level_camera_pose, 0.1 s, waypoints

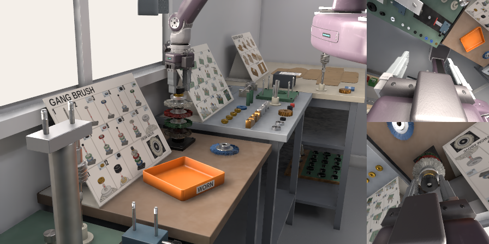R -10 290 1365, -1 100 0, -73 -1 -69, 55. L -43 8 626, 0 100 0, 11 0 99, 94. Base. Camera 497, 0 29 96, 100 -1 0
R497573591499600500427499431055 L489502407500600500511500599094 B500500500

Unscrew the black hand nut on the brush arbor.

R497573591499600500405499469055 L489502406500600500511500599094
